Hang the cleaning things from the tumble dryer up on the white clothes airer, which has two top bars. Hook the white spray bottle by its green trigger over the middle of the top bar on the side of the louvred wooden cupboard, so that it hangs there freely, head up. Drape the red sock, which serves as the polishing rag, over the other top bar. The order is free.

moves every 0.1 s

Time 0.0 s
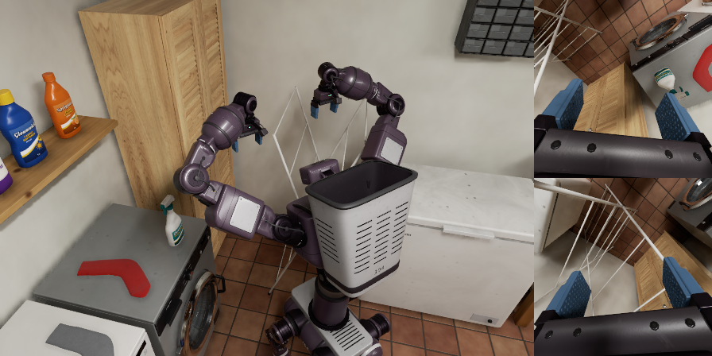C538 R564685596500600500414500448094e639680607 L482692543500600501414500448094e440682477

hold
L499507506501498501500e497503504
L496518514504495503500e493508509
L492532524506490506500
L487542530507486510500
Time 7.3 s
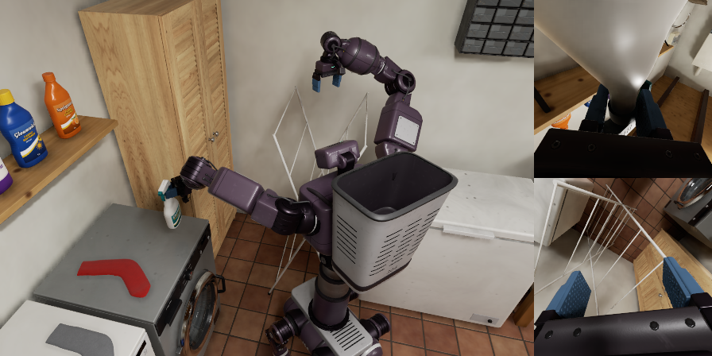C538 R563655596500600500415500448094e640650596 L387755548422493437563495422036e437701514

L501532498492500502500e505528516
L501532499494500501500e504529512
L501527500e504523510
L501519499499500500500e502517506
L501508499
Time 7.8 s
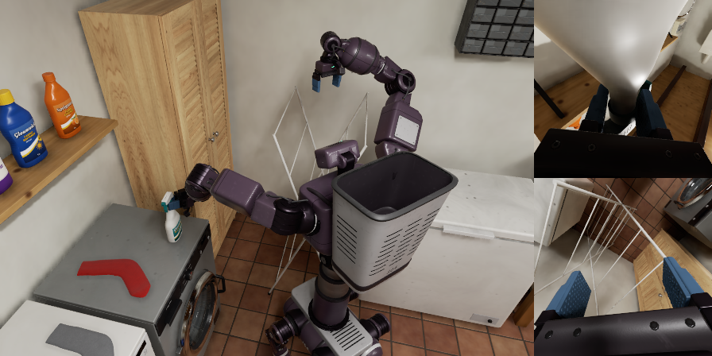C538 R563655596500600500415500448094e640650596 L388771547423486438563489424036e439714520

hold
hold
hold
hold
hold
L501497500499500501500
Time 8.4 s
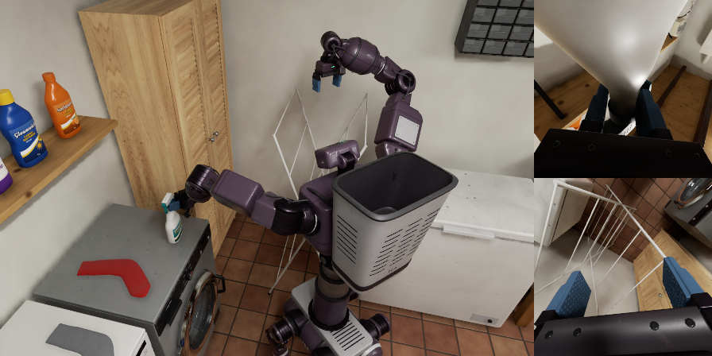C538 R564655596500600500415500448094e640650596 L387772547423486438563489423036e439715520

hold
hold
hold
L500499499
L500502499500500500500
L500504500
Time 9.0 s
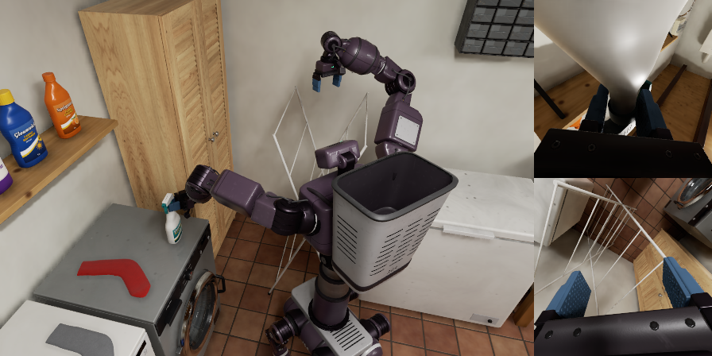C538 R564655596500600500415500448094e640650596 L388773547423485438563488424036e439715520

L501504500
L501503500
L500504500
L500504500
L500504500
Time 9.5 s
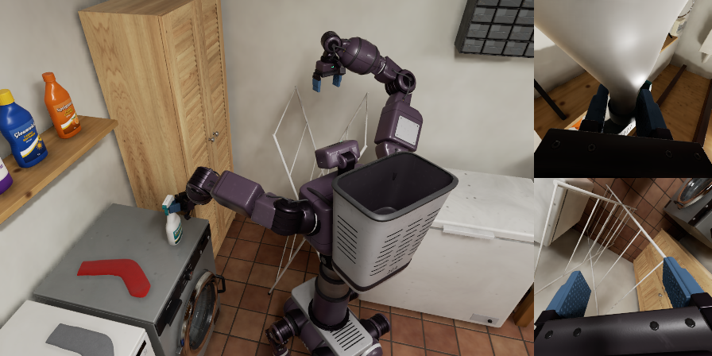C538 R564655596500600500415500448094e640650596 L388775547423485438563488424036e440718520

L500498500
L500498499
hold
hold
hold
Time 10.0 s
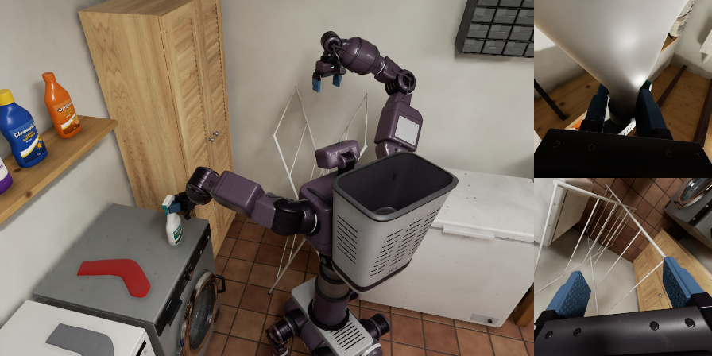C538 R564655596500600500415500448094e640650596 L388775547423485438563488424036e439718520

hold
L500500500500500500510
L501500500500500500505
hold
hold
hold
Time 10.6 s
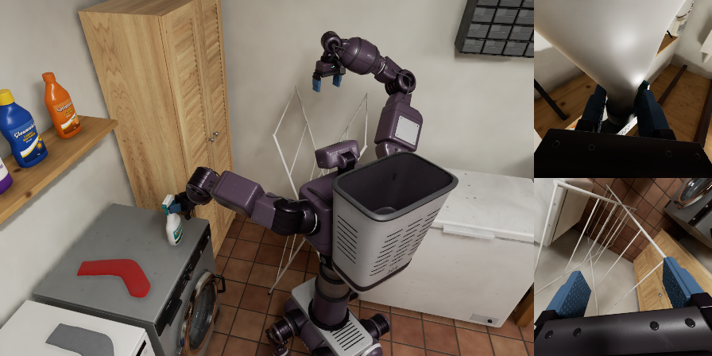C538 R564655596500600500415500448094e640650596 L388775547423485438563488424041e439718520

L500499499
L500500499501500500506
L500503500
L502506502500500500515
L511508508
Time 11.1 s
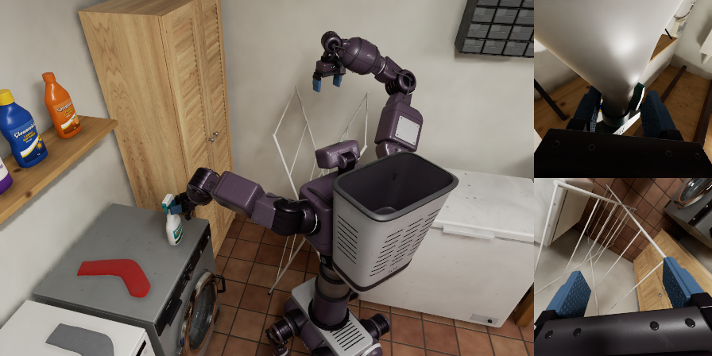C538 R564655596500600500415500448094e640650596 L388777548423486438563488424056e440719521

L519506514501500500532e510503514
L525502519506501499500e511496516
L527499521510501498524e509492512
L527499522513500497500e508492510
L524501519512500498500e507494508
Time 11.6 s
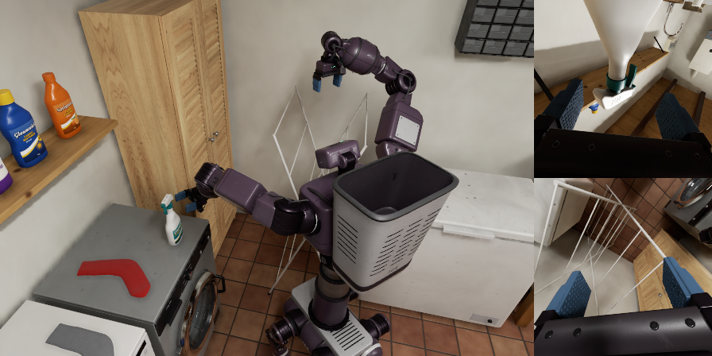C538 R564655596500600500415500448094e640650596 L402778559422498438562498422094e445717527

L514500512507500499500e504496505
hold
hold
hold
hold
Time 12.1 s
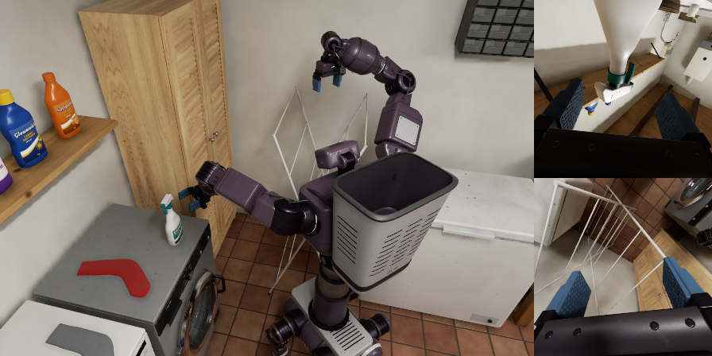C538 R564655596500600500415500448094e640650596 L404778560422500438562501422094e446717528

hold
L500501500
hold
hold
L499500500500500500470
L493500498500498500500
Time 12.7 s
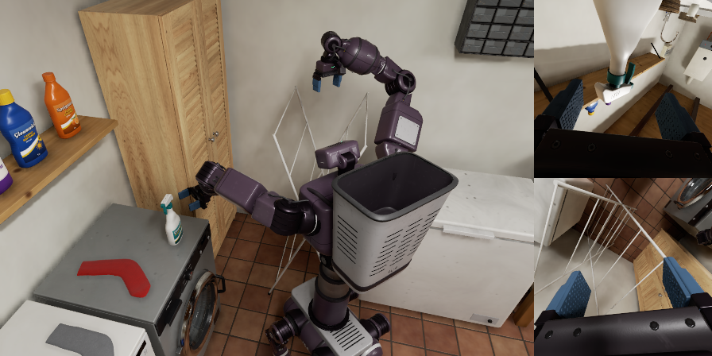C538 R564655596500600500415500448094e640650596 L404778560422500438562501422094e446717528

L485501495500496500500
L478501490500494500500
L474500486500494500500
L473500483500496500500
L475500482500497500500e493501490
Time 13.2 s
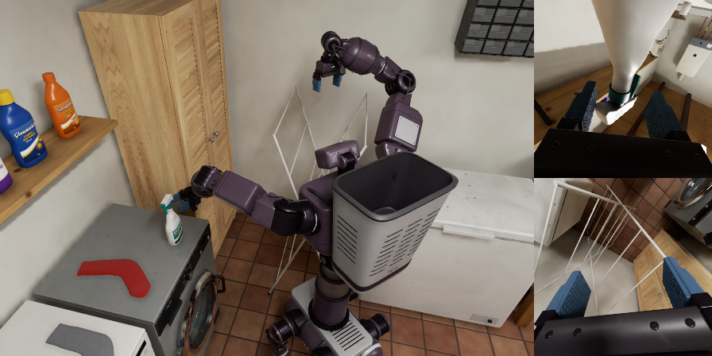C538 R564655596500600500415500448094e640650596 L393779555428500431569500428064e443720525

L480500484e494499492
L486500488e495498493
L493500493
hold
hold
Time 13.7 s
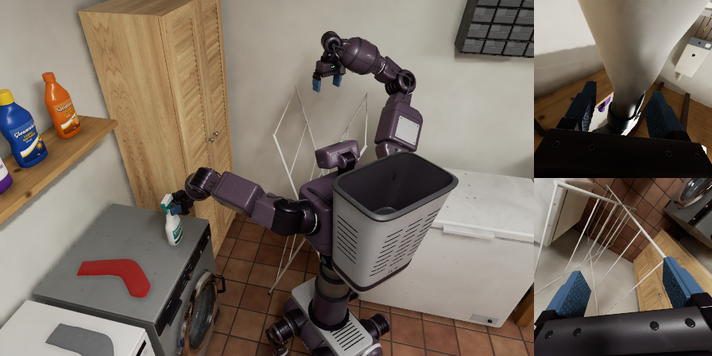C538 R564655596500600500415500448094e640650596 L386778549429500430570501429064e441720522

L501500501500500500460
L500500500500500500460
L500500500500500500460
hold
hold
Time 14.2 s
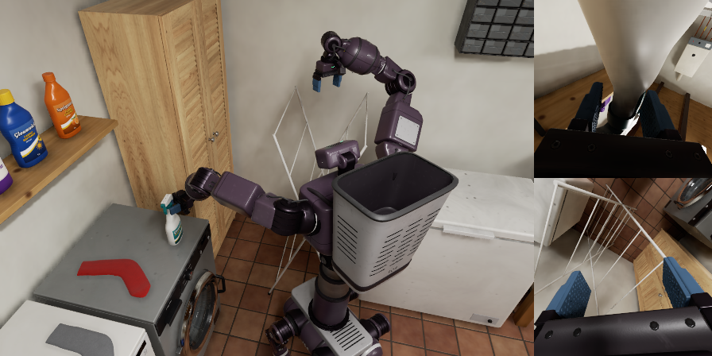C538 R564655596500600500415500448094e640650596 L386778549429500430570501429043e441720522

L500500500500500500460
L500500500500500500464
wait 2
L500495500
L500489500
L500481500
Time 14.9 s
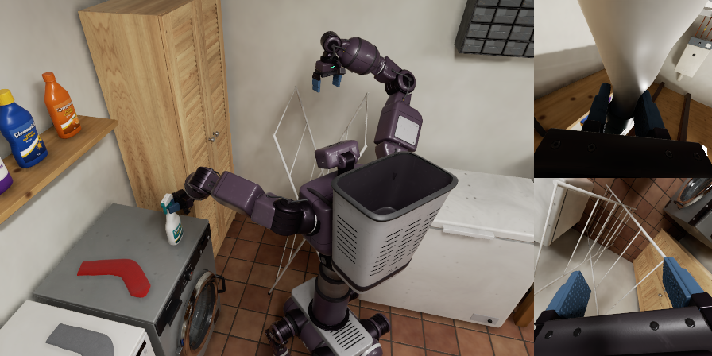C538 R563655596500600500415500448094e640650596 L386777549429501430570500429033e440718521

L500477500
L500476500
L500479500
L500488499
hold
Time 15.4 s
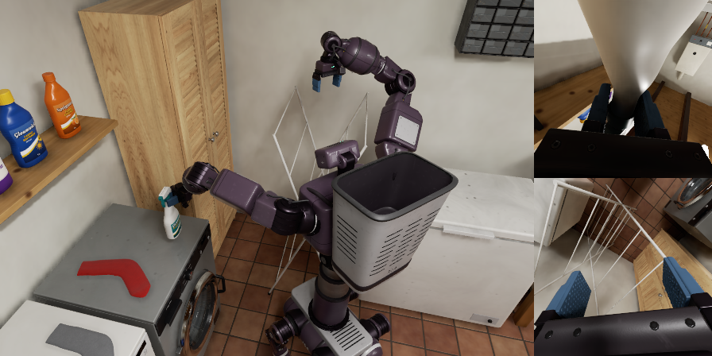C538 R564655596500600500415500448094e640650596 L386767549429501430570501429033e439711519

hold
hold
R486507498500505502460e496494496 L505495508500505500500
R470515497499511504460e488491495 L511490516501510499500
R454523496497518506460e478494500 L518486524501515498500e505477504
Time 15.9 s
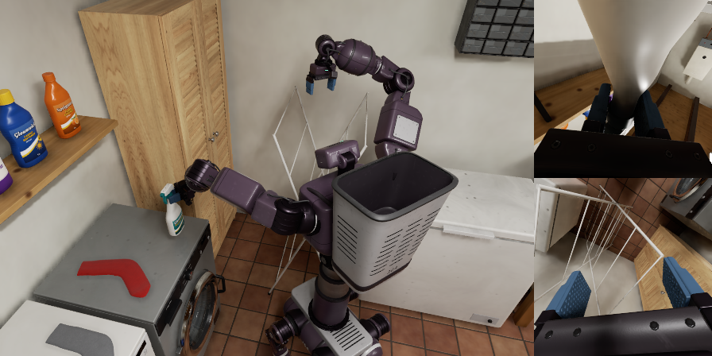C538 R555660595497600499409496458094e637648595 L389765554422502437563501422033e439708519

R444528496495523508500e471498504 L522484527501519498500e507473504
R441529496493526509463e468499505 L527482530501521498500e507472503
R443528495491528508500e467504508 L531480529500521498500e507473502
R448525494490529507500 L535479527500521499500e508472501
R452523495488529506500 L537479526500521499500e509473501
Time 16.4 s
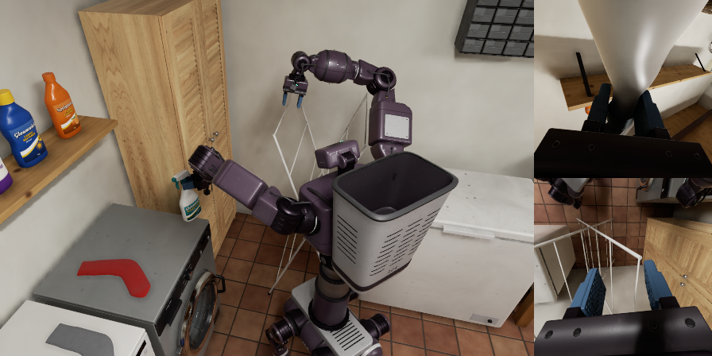C538 R525674593481598490402482509051e620649598 L405756569404505473528500404033e443693521

R457520496488528506500 L539479525500521500500e510475502
R462519497488528506500 L541479524500521500500e512476504
R466515497488529506500 L544478522500521501500e513474503
R470514498488529506500 L547478521499522501500e513477503
R472512498489529506500 L549478520499522501500e514478503
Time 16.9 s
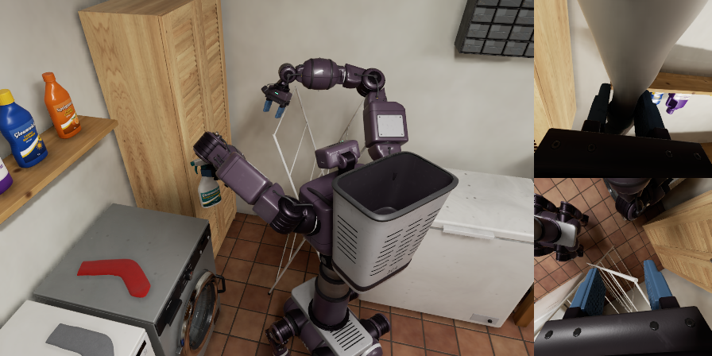C538 R506684591464592483423481561051e609650598 L429745582401505513487500401033e449680522

R474510499489529506500 L550477519500521501500e516478504
R476509499490529507500 L553476518501521502500e518477505
R477510500490529507500 L555476517501521502500e519479506
R476512500490529508500 L556477516501521502500e520481506
R473514500490528508500 L552479514501519502500e519482505
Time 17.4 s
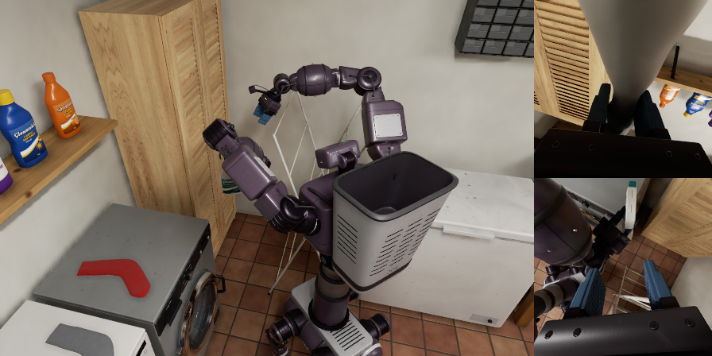C538 R492690591446583491469490594051e604647594 L458733591414502550450500414033e459668525

R472516500490526508500 L542482510502516502500e516486504
R473517500491523507500 L531486507502512502500e512490503
R475519500494517506500 L517492504
R478519500497510504500
R487512500499505502500
